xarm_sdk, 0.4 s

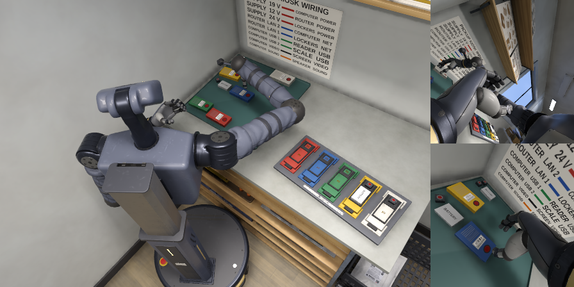R 620 -283 95, -1 0 -100, 94 -35 -1, 50, tips 15 14 125, 24 79 126, 6 79 125, -10 40 66, -22 39 60. L 268 -24 281, -52 -77 38, -85 41 -34, 52, tips 15 -14 124, 21 -80 125, 4 -80 125, -12 -81 122, -27 -83 109. Base. Camera -494 -379 1154, 57 17 -80, 9 -99 -15
right.set_servo_cartesian([619.8, -282.9, 94.8, -179.5, 0.0, 69.2])
right.set_gripper_position(439)
right.move_thumb(15.1, 14.5, 124.7)
right.move_index(23.7, 78.9, 125.8)
right.move_middle(6.3, 79.3, 125.5)
right.move_ring(-9.8, 40.3, 65.8)
right.move_little(-21.5, 39.2, 59.6)
left.set_servo_cartesian([268.2, -23.8, 281.2, -41.8, -59.3, 102.0])
left.set_gripper_position(459)
left.move_thumb(15.1, -13.5, 124.1)
left.move_index(21.0, -80.5, 125.4)
left.move_middle(4.0, -80.3, 125.1)
left.move_ring(-12.5, -80.8, 121.6)
left.move_little(-27.4, -82.7, 109.1)
base.move(0.0, 0.0, 0.0)

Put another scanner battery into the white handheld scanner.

right.set_servo_cartesian([667.5, -187.9, 83.7, -179.8, 0.0, 59.1])
right.move_thumb(15.2, 14.8, 124.9)
right.move_index(23.7, 79.1, 125.8)
right.move_middle(6.2, 79.0, 125.4)
right.move_ring(-9.8, 40.9, 65.8)
right.move_little(-21.4, 39.2, 59.0)
left.set_servo_cartesian([268.2, -23.4, 281.1, -41.8, -59.3, 102.0])
left.move_thumb(15.2, -12.8, 124.0)
left.move_index(21.0, -80.4, 125.0)
left.move_middle(4.0, -80.2, 124.8)
left.move_ring(-12.5, -80.5, 121.6)
left.move_little(-28.0, -83.5, 109.7)
